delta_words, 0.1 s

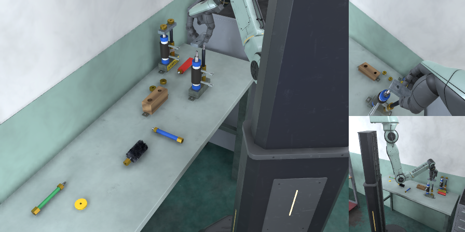R 77 701 1249, 0 100 1, -85 -1 53, 26, tips 19 31 148, 30 76 149, 9 77 149, -13 51 68. Base. Camera 952, -2 66 75, 100 3 0

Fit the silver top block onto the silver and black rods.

R left 2 down 13 near 8 tipaway 0 close 15t502524493i499488496m499489495r500500500 B500500500
